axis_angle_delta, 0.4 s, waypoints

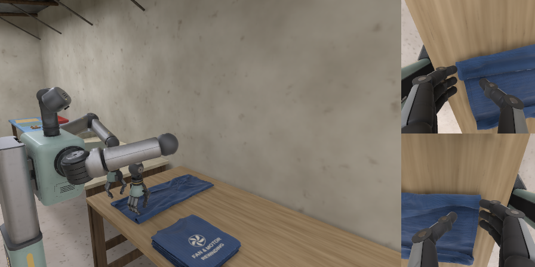R 392 -123 80, 4 -1 -100, -98 -17 -4, 42, tips 0 -30 144, 23 29 146, 0 29 147, -23 29 146. L 381 124 81, -1 -1 -100, 96 -28 0, 42, tips 0 31 145, 23 -29 147, 0 -29 146, -23 -29 147. Base. Camera -251 -1200 804, 70 68 -24, 70 -72 1

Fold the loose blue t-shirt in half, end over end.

right position: -0.8 0.1 -1.1; rotation: 0.08 0.25 -0.96 9.5; gripper: 4.2; thumb: 0.0 0.0 0.0; index: 0.0 0.0 0.0; middle: 0.0 0.1 0.0; ring: 0.0 0.0 0.0
left position: 0.2 0.5 -1.1; rotation: 0.00 0.01 1.00 16.4; gripper: 4.3; thumb: 0.0 0.1 0.0; index: 0.0 0.0 0.0; middle: 0.0 -0.1 0.1; ring: 0.0 0.0 0.0
